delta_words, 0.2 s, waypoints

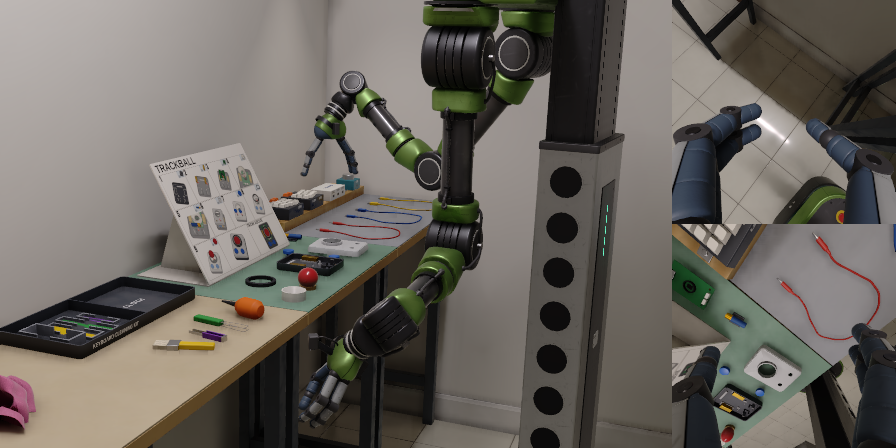R -9 391 2393, 0 100 -1, 91 0 42, 126, tips 0 -75 146, 12 74 147, -12 74 147. L -35 686 1484, -56 82 -11, -20 0 98, 44, tips 0 31 145, 12 -30 147, -12 -30 146. Base. Camera 1379, 1 22 98, 100 -2 0

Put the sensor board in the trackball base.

R down 25i500500500m500500500 L down 25 near 1 open 1t500500500i500500500m500500500 B500500500
